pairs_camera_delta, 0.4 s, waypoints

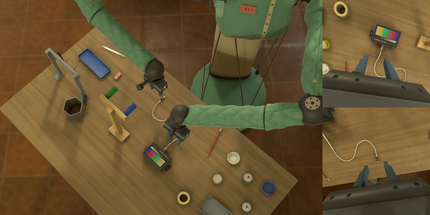R -22 -83 1813, 4 39 92, -74 -61 29, 43. L 56 144 1704, -11 54 83, -76 -58 28, 44. Camera 1787, -4 -39 -92

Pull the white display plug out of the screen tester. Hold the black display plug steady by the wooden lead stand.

R: position x=+22 y=+16 z=+75 rotation rx=+0.4 ry=+1.4 rz=+3.5 | L: position x=-31 y=+24 z=+77 rotation rx=-1.1 ry=+0.4 rz=+3.1 grip=-3
